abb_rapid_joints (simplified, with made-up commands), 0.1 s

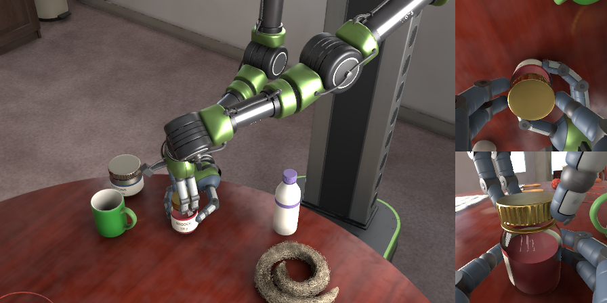R joints 8 -2 82 88 -60 -3, 634 -152 42, 97 22 -15, 22 -98 0, 53, tips 0 -34 144, 12 36 146, -12 36 146. L joints -28 58 29 40 -92 83, 641 -153 99, -1 0 -100, -57 -82 0, 51, tips 0 35 145, 12 -33 147, -12 -33 147. Torso joints 566. Camera 1340 385 950, -66 -40 -63, -51 86 0
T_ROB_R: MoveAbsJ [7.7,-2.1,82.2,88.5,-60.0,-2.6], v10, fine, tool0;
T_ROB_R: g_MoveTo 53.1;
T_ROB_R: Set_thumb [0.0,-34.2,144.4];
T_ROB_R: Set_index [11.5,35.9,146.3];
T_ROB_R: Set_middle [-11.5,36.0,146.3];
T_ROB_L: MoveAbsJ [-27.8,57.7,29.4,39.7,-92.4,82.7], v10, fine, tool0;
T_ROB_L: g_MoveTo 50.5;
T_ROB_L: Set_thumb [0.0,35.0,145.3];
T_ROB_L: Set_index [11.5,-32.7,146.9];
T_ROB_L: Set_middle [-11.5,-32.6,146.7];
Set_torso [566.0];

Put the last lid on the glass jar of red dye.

T_ROB_R: MoveAbsJ [5.5,-3.6,83.6,90.0,-53.9,-3.4], v100, fine, tool0;
T_ROB_R: g_MoveTo 38.5;
T_ROB_R: Set_thumb [0.0,-3.0,134.3];
T_ROB_R: Set_index [11.5,7.0,138.3];
T_ROB_R: Set_middle [-11.5,7.1,138.4];
T_ROB_L: MoveAbsJ [-28.1,47.5,49.1,37.8,-84.2,107.4], v800, fine, tool0;
T_ROB_L: g_MoveTo 62.6;
T_ROB_L: Set_thumb [0.0,42.0,145.3];
T_ROB_L: Set_index [11.5,-38.5,146.9];
T_ROB_L: Set_middle [-11.5,-38.6,146.7];
